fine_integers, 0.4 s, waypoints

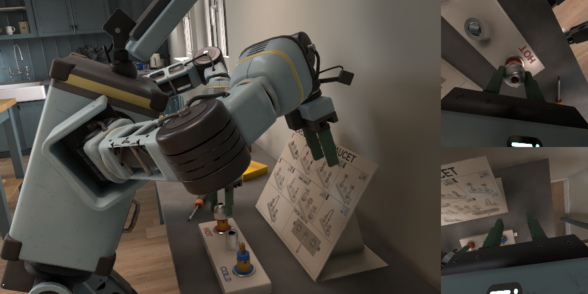R 464 -359 315, 29 -7 -95, 1 -100 8, 48. L 314 -61 93, -6 -4 -100, -59 81 0, 41. Base. Camera 105 -1021 570, 21 93 -29, 97 -24 -7
46432,-35943,31543,30288,372,4515,4755,31413,-6106,9320,9517,-29175,314,4110,0,0,0

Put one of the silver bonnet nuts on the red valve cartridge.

46422,-35948,31546,30289,373,4517,4755,31442,-6080,7879,9517,-29188,350,3113,3,-1,0
